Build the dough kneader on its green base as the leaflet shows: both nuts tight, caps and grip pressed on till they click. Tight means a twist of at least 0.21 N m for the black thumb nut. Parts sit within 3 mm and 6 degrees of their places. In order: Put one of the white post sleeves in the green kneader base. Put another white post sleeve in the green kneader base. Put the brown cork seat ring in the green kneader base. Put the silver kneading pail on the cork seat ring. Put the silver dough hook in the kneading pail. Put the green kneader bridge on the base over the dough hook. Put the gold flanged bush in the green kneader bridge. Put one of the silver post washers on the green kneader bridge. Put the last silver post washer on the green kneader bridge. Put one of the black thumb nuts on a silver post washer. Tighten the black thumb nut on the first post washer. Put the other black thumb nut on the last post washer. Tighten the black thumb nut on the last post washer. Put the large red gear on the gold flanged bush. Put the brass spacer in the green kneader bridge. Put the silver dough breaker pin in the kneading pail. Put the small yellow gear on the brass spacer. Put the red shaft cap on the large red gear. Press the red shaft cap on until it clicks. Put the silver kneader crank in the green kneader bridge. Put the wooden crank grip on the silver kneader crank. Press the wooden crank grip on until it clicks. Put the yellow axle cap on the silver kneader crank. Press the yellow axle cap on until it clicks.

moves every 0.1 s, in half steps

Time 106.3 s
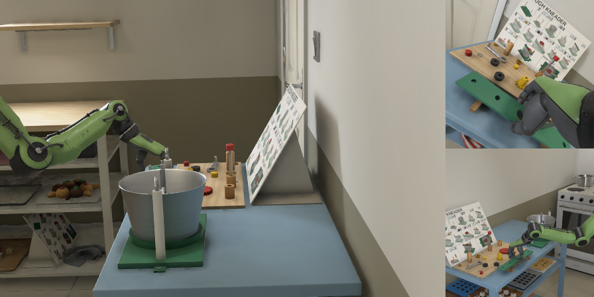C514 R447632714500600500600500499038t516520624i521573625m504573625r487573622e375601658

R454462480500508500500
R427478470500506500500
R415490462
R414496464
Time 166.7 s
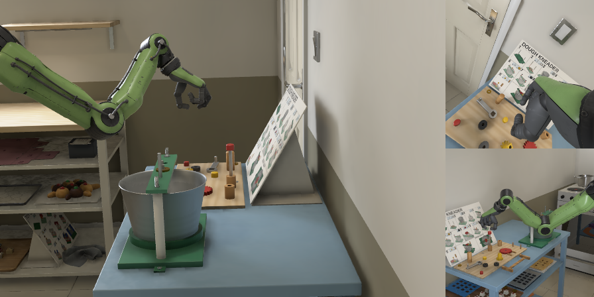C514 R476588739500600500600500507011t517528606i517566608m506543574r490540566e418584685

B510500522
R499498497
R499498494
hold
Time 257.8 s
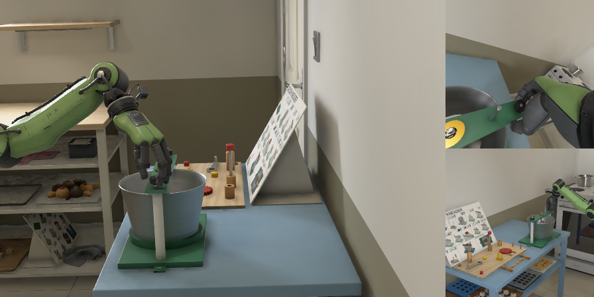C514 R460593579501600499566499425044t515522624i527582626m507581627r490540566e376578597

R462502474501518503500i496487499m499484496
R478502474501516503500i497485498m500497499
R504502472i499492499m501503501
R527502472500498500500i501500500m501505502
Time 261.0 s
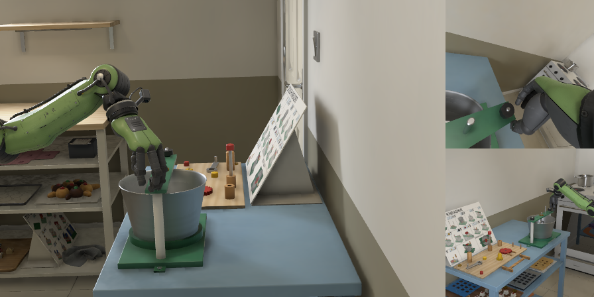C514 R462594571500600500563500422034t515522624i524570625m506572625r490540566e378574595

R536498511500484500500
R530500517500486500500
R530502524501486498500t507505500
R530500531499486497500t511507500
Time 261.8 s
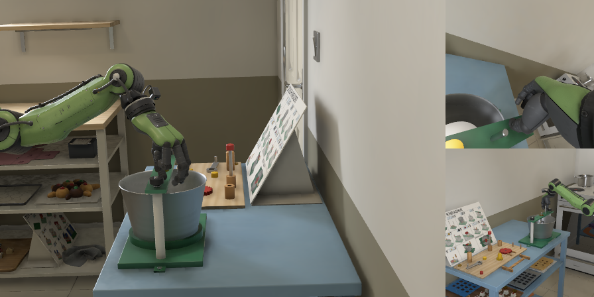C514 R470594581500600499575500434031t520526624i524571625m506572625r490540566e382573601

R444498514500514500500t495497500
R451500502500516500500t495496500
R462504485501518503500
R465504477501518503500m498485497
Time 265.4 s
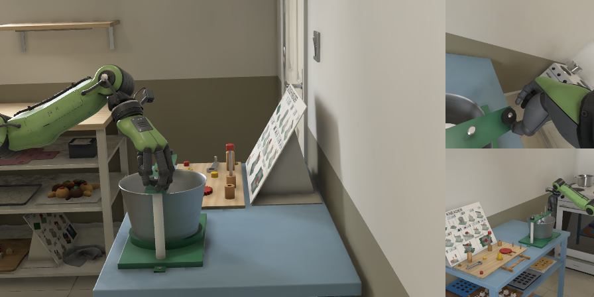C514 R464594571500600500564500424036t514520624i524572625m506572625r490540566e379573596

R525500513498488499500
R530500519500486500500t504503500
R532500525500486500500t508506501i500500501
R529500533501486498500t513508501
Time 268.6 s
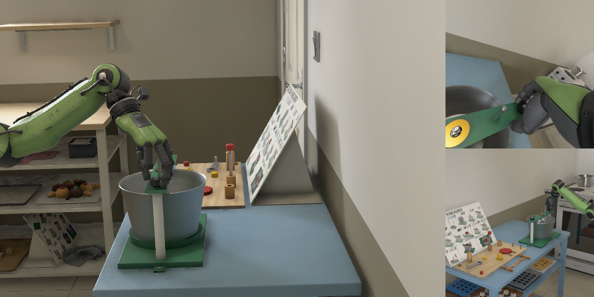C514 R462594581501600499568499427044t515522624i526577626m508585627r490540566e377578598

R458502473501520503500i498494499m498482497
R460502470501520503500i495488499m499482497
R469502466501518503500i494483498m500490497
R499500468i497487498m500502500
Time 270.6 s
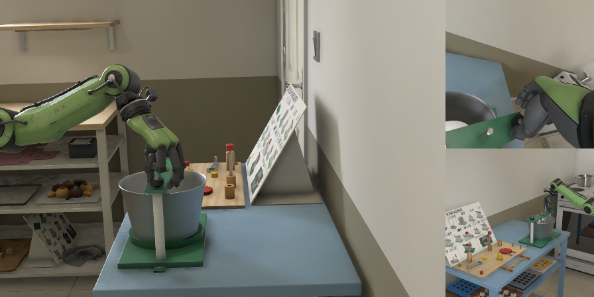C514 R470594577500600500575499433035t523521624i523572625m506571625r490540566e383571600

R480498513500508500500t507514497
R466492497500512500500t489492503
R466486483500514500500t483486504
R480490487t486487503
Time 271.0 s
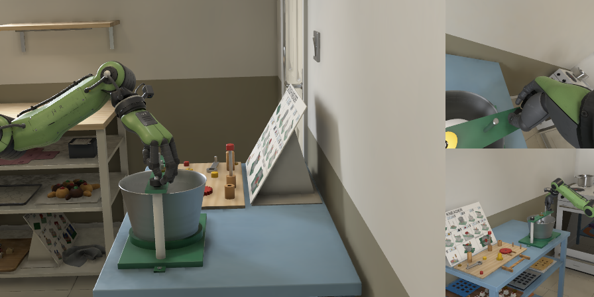C514 R465592577500600500570499428028t523529623i523572625m506571625r490540566e380574598

hold
R502502504
Rt499499500
hold
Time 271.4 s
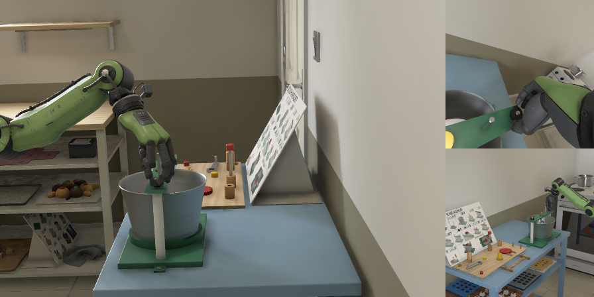C514 R464592577500600500569500427035t516522624i523572625m506571625r490540566e379574598

hold
Rt499499500i500502500
Rt499492502i499510502m500492496
Rt500480502i496522502m499476477
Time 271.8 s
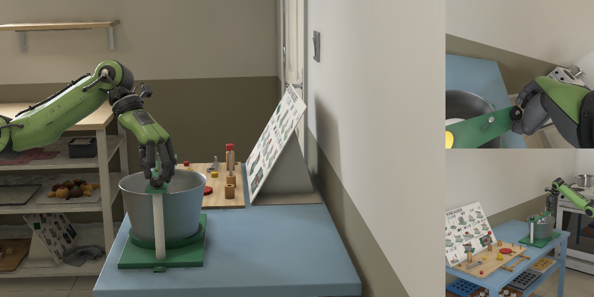C514 R464592577500600500569500427037t515520625i523575626m506570624r490540566e379574598

Rt500471500i493528499m500475462
Rt501474497i494523496m500482461
Ri495512496m501495472
Rt500493498m501499488
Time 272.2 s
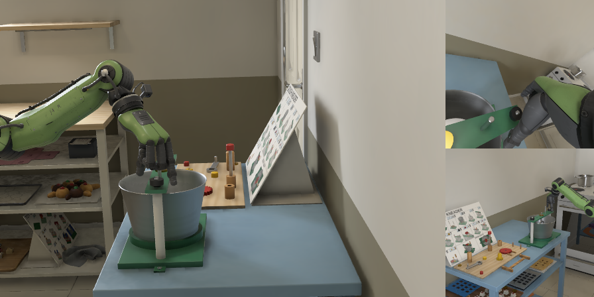C514 R464592577500600500569500427068t515490624i516602625m506545581r490540566e379574598

Rm500499494
Rm500499497
Rt500515501i507503499
Rt500523502i507499501
Rt500521501
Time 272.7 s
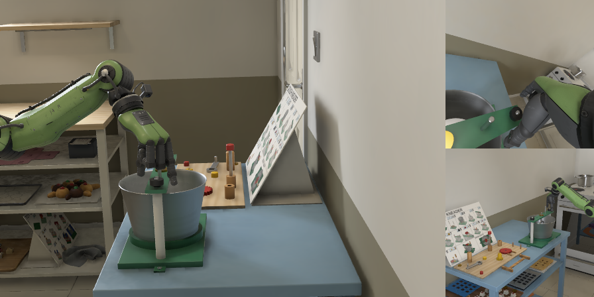C514 R464592577500600500569500427056t515501625i520600626m506543574r490540566e379574598

hold
Ri500499500
hold
Ri500497500
Ri500495501
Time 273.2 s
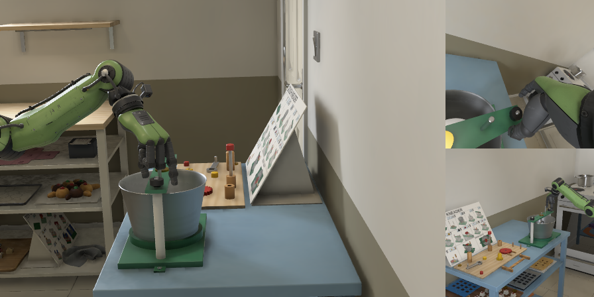C514 R464592577500600500569500427044t515511625i522597626m506543574r490540566e379574598

Ri500493501
Ri500493500
hold
Ri500496499
Ri500494499
R500504500t500502500i494499499
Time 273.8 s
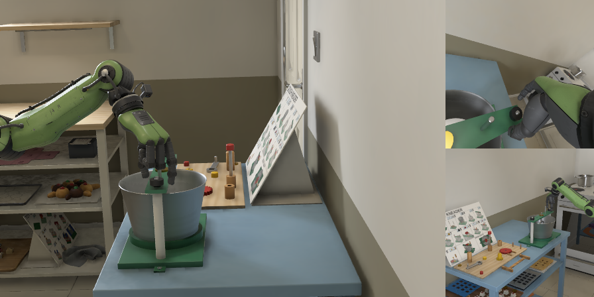C514 R464592577500600500569500427038t515511625i522586626m506543574r490540566e379574598

R500510500i494497499
R500512500t500503500i495496500
R499508502
Rt500503500i499495500
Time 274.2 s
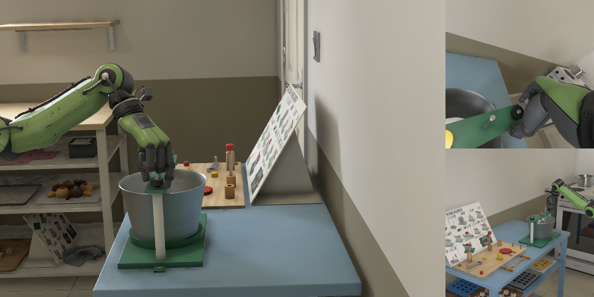C514 R464594577500600500569500427034t515514625i516582626m506543574r490540566e379575598

Rt500503500i500496500
R500498500t500503500i500495500
Rt500504500i500495500
Rt500504500i500494500
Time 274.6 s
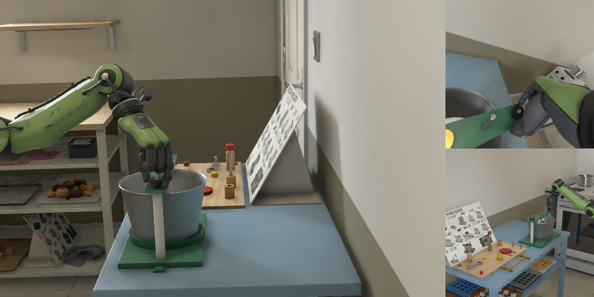C514 R464594577500600500569500427027t515518625i515577626m506543574r490540566e379575598

Rt500504500i500494500
Rt500505500i500494500
Rt500505500i500494500
Rt500505500i500494500
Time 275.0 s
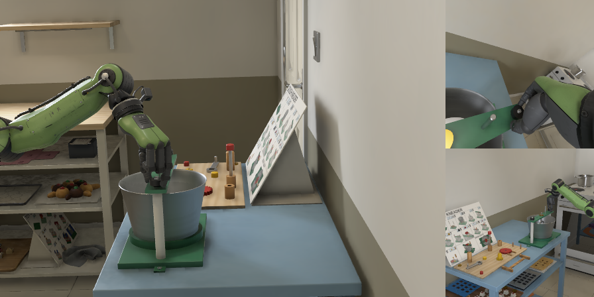C514 R464594577500600500569500427019t515523625i515570626m506543574r490540566e379575598

Rt500506500i500493500
Rt500506499i500498499
Rt500506499
Rt500511497i501486496
Rt503530488i506465486m500500497r500500498
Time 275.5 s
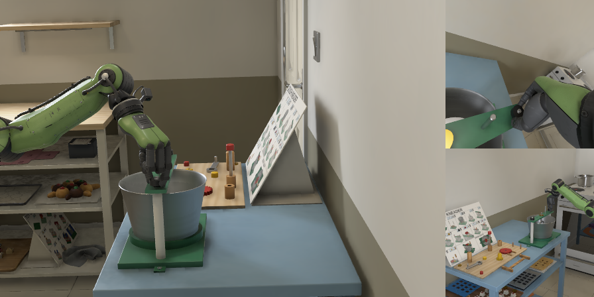C514 R464594577500600499569500427012t515528624i515568625m506543574r490540566e379575598

R498500499500502500500t506546475i510451472r500500497
R494498494500504500500t507550470i512449466m500500497
R493498493500504500500m500500497r500500497
R494498494500504500500t506548470m500500497r500500497
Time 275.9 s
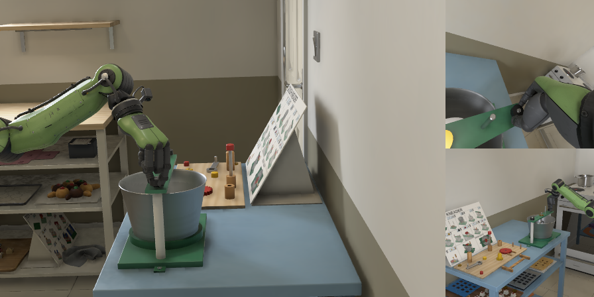C514 R464594577500600500568500426009t517531624i515567625m506543570r490540563e378576597

Rt506547471i512448466m500500497
Rt505546472m500500497r500500497
hold
Rt511544472i511447465m500500498
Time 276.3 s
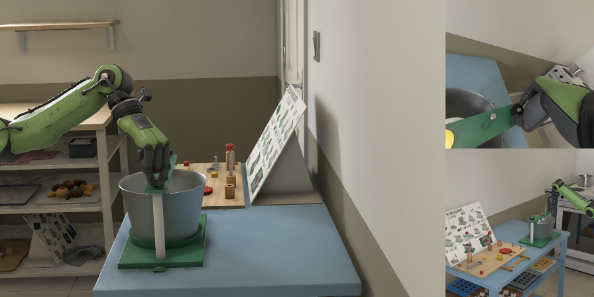C514 R463594577500600500567500426008t517532623i515568625m506543567r490540559e378576597

Rt514544472
Rt515544472
Rt512544472i510448466
Rt509544473i510449467
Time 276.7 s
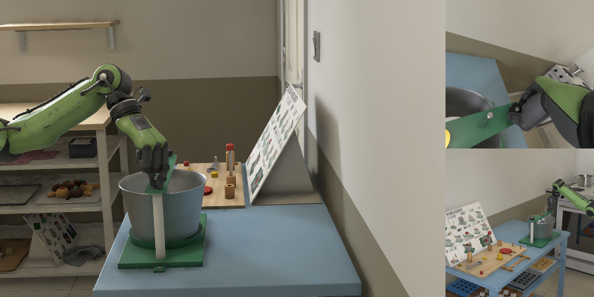C514 R463594576500600500567500426007t529532623i516566624m506543566r490540558e378576597

Rt504543474
R501496498
hold
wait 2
Rt493503498i504478491
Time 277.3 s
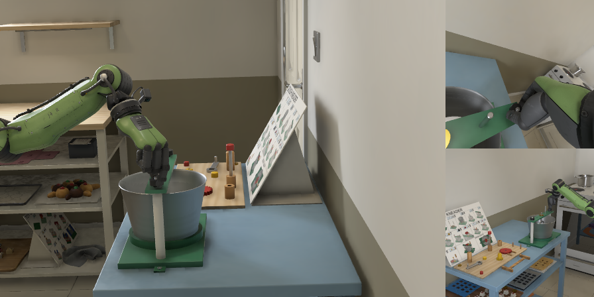C514 R463594576500600500568500426006t531533622i515566624m506543565r490540558e378576597

R499496497t487478501i499513499
Rt488478500i499512499
Rt492481500i498512499
Rt495490500i499515500
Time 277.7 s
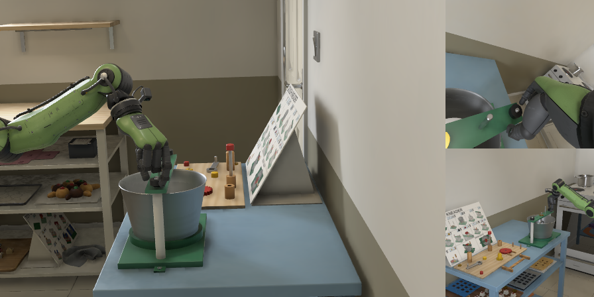C514 R463594576500600500567500426034t519511623i514576623m506543565r490540558e378575597

Rt494496501i503508502
Rt494502501i505504502
Ri506498502
hold
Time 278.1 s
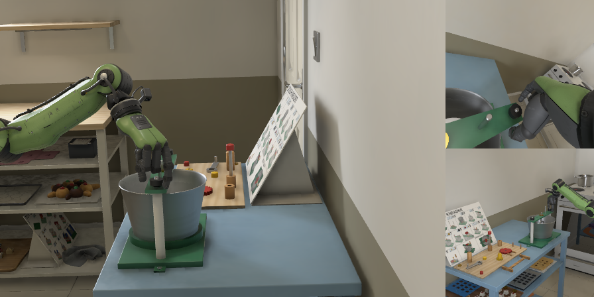C514 R463594576500600500567500425037t513511624i519582625m506543565r490540558e378575597

Rt499502500
hold
hold
R504500505500498500500t503504501i495496500m500500509r500500508
R508500510500494500500
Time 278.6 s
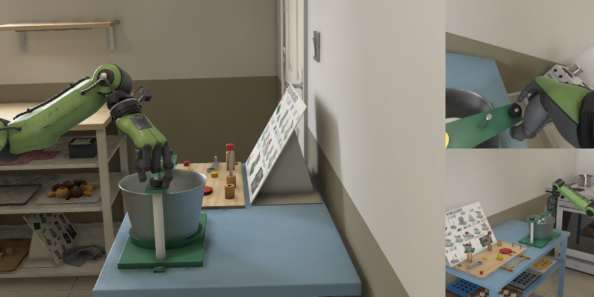C514 R463594576500600500567500426034t513513624i519581625m506543567r490540560e378575597

Rt502504500r500500506
Rt501504500i499496500
Rt500504500i499495500
Rt500504500
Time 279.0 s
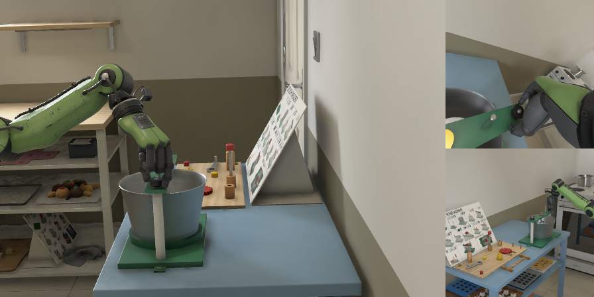C514 R464594577500600500569500427026t515518625i515575625m506543574r490540566e379575598

Rt500504500i500495500
Rt500504500i500495500
Rt500504500i500495500
Rt500504500i500495500
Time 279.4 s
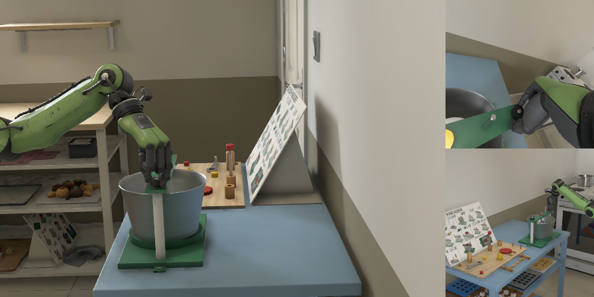C514 R464594577500600500569500427019t515523625i515570625m506543574r490540566e379575598

Rt500505500i500495500
Rt500505500i500499500
Rt500505500
Rt500501499i500496499
Rt501520493i503476492m500500498r500500499
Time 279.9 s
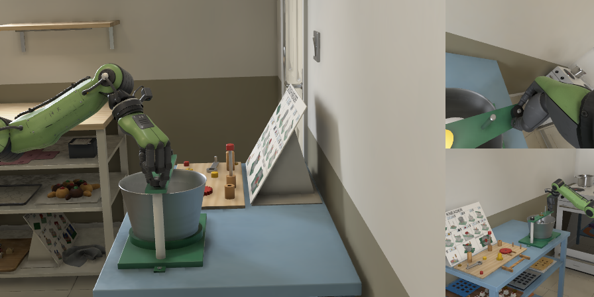C514 R464594577500600500568500427014t515527625i515569626m506543574r490540566e379575598

Rt504539482i507459480m500500497r500500497
Rt507550470i511450467m500500497
Ri511451468m500500497r500500497
R497498498500502500500m500500497r500500497
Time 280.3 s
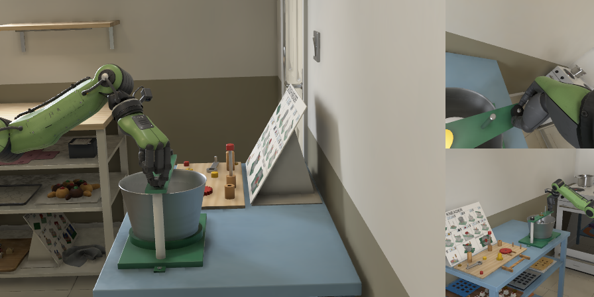C514 R464594577500600500568500427009t517531623i515567625m507543571r490540563e378576598

R495496492500504500500t505546472m500500497
R496496491i511449468m500500497r500500497
R498496492500502500500
Rm500500497r500501497
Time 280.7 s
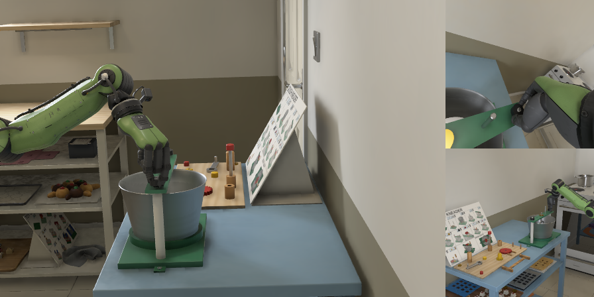C514 R463594577500600500567500426009t517532623i515568624m507543567r490540559e378576597

hold
Rt510544473m500500497
Rt512544473r500500499
Rt514544473m500500499
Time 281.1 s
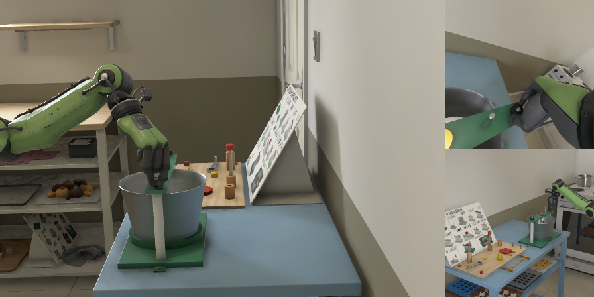C514 R463594576500600500567500426009t521531623i515567624m507544564r490541557e378576597

Rt512544473
Rt507542474i510451470
Rt502541476i510452470
Rt498540477
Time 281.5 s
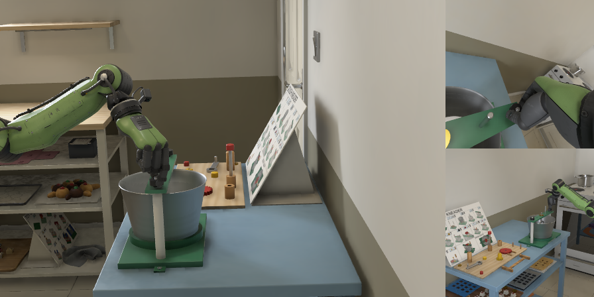C514 R463594576499600500568500426006t532534622i515566624m507544564r490541557e378576597

R501496498
hold
R499496497
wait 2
R499496497t492500499i503481493
Rt487478501i498513499
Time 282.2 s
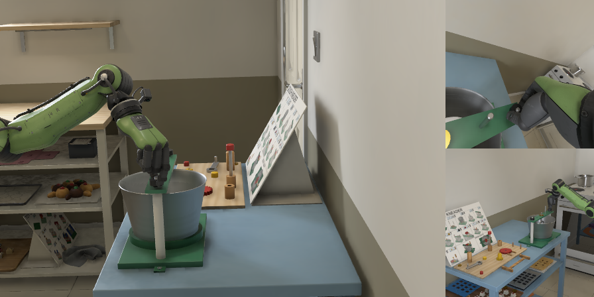C514 R463594576500600500567500426009t529530623i515565624m507544564r490541557e378576597

Rt488478500i499512498
Rt493482500
Rt495491500i499515500
Rt495497501i503508503
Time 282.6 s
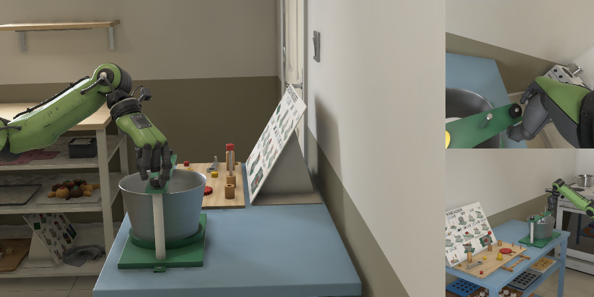C514 R463594576500600500567500426038t517510623i514582622m507544564r490541557e378575597

Rt494501501i505503503
Rt497503501i506498502
Rt498503501i504497501
hold
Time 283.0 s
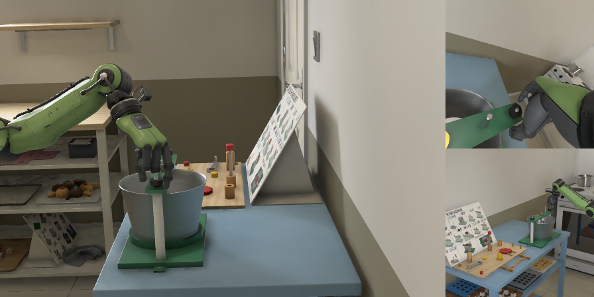C514 R463594576500600500567500426036t513512624i520582625m507544564r490541557e378575597

hold
R505500503500498500500t502502500i494496500m500500510r500499509
R507500507500496500500t502502500
Rt502503500i496496500
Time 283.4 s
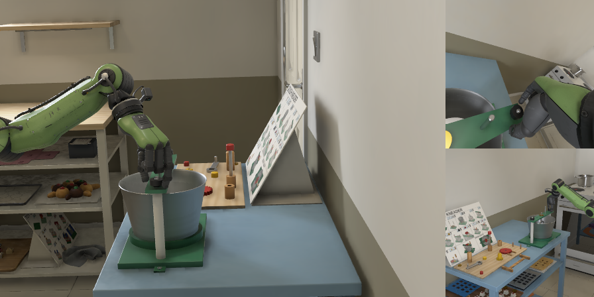C514 R464594577500600500568500427032t514514625i515578625m507543573r490540565e379575597

R502500504t501504500i499495500
Rt500504500i500495500
Rt500504500i500495500
Rt500504500i500495500
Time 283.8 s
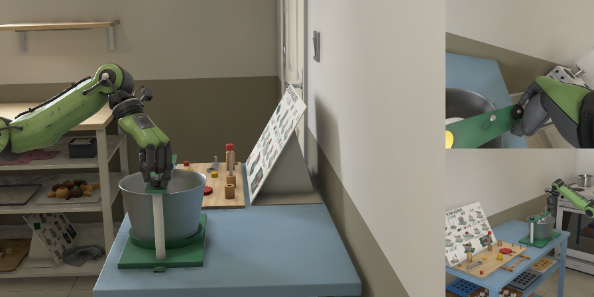C514 R464594577500600500568500427025t515518625i515573625m507543574r490540566e379575598

Rt500505500i500495500
Rt500505500i500495500
Rt500505500i500495500
Rt500505500i500499500
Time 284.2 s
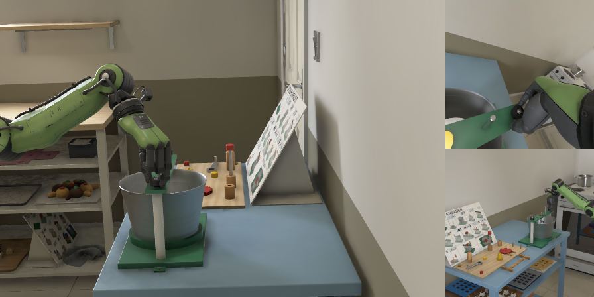C514 R464594577500600500568500427017t515524625i515569626m507543574r490540566e379575598

Rt500505500
Rt500505500
Rt500501499i500497499
Rt502521493i503477493m500500499r500500499
Rt504539482i507459481m500500497r500500497
Rt507550470i511451468
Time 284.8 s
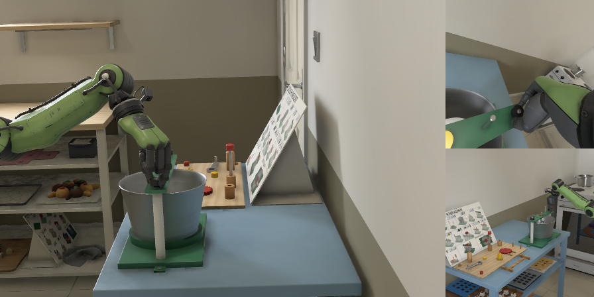C514 R464594577500600500568500427011t516528624i515566625m507543573r490540565e379575598

Ri511452469m500500497r500500497
R497498498500502500500t506549470m500500497r500500497
R495496492500504500500t505547472i511451469m500500497
R496496491i511449468m500500497r500500497
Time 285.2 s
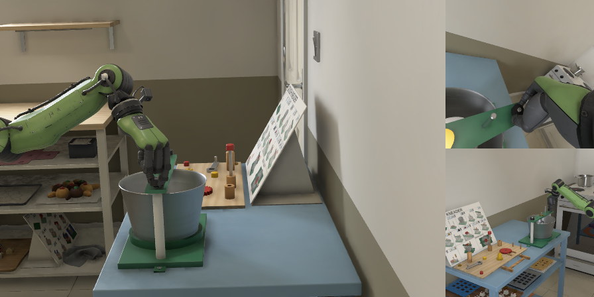C514 R463594577500600500567500426009t517532623i515568624m507544569r490540561e378576597

hold
Rm500500497r500501497
hold
Rt509545473m500500497
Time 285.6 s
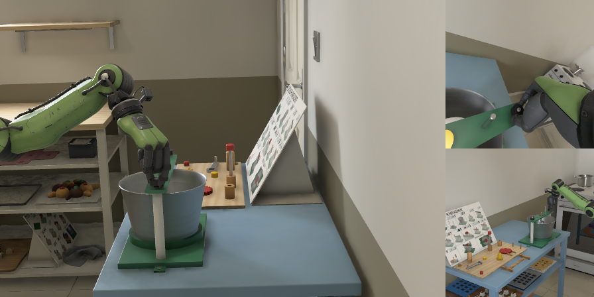C514 R463594577500600500567500426009t517532623i515568624m507544565r490541558e378576597

Rt512545473
Rt514544473
Rt512544473i510451470
Rt507542474
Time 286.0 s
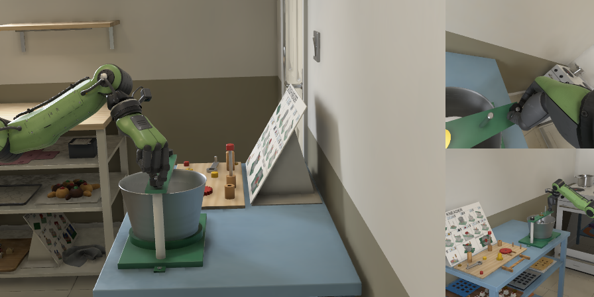C514 R463594576499600500567500426006t531533622i515566624m507544564r490541557e378575597

Rt502541476
Rt500540476i510452471
hold
R499496497
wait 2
Rt492499499i503481493
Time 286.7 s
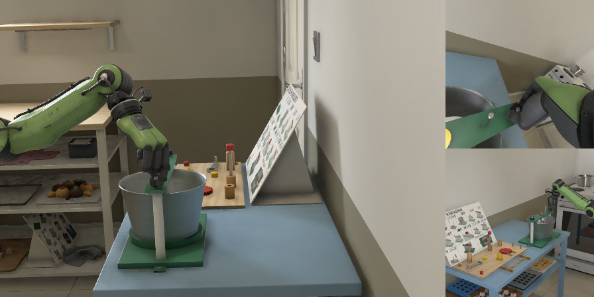C514 R463594576499600500568500426006t531534622i515566624m507544564r490541557e378575597

Rt486480500i498513499
Ri499511498
Rt492486499
R496496500t495491500i500510500
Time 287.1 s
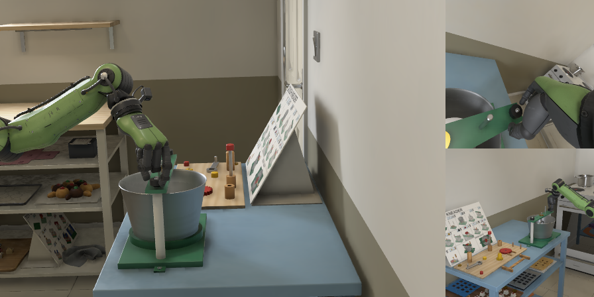C514 R463594576500600500567500426030t518515622i514576622m507544564r490541557e378575597

Rt495497501i504504502
Rt495502502i505501503
Ri505498503
Rt498504501
